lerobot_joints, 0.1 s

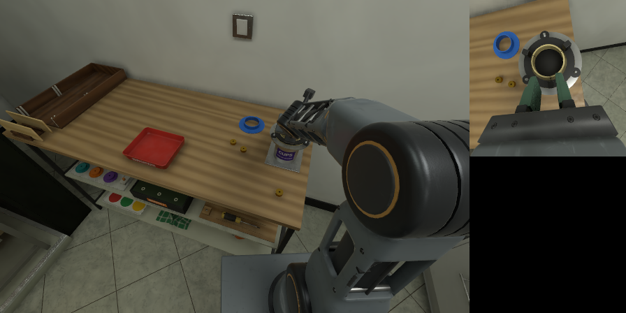R joints 0 3 125 -47 19 -118, 516 -42 192, 61 -23 -75, -36 -93 0, 28. Torso joints 477. Base. Head -2 50. Camera 16 164 661, 64 -2 -77, -4 -100 0
{"j1.pos": -0.2, "j2.pos": 3.0, "j3.pos": 124.9, "j4.pos": -47.3, "j5.pos": 18.7, "j6.pos": -117.9, "grip.pos": 30, "t1.pos": 477.4, "forward.pos": 0.0, "left.pos": 0.0, "turn_left.pos": 0.0, "pan.pos": -2.0, "tilt.pos": 50.0}

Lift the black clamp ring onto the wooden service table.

{"j1.pos": 0.2, "j2.pos": 6.6, "j3.pos": 125.2, "j4.pos": -57.1, "j5.pos": 16.2, "j6.pos": -107.7, "grip.pos": 30, "t1.pos": 477.4, "forward.pos": 0.2, "left.pos": 0.0, "turn_left.pos": 0.0, "pan.pos": -1.8, "tilt.pos": 50.0}
